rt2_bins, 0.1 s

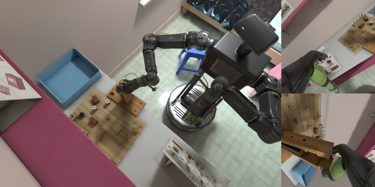R 548 -422 254, 8 -87 -49, 99 14 -8, 45, tips 14 15 124, 23 76 125, 6 75 126, -10 43 56, -22 42 51. L 426 -4 352, 0 0 -100, -100 0 0, 96, tips 15 12 123, 21 -106 124, 4 -106 125, -13 -107 122, -28 -104 102. Base. Camera 798 -36 1261, -27 -24 -93, -68 73 1

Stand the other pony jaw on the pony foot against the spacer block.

0 128 129 128 127 128 129 175 128 128 128 128 128 128 128 128 128 128 128 128 128 128 128 128 128 128 128 128 128 0 128 128 128 128 128 128 128 128 128 128 128 128 128 128 128 128 128 128
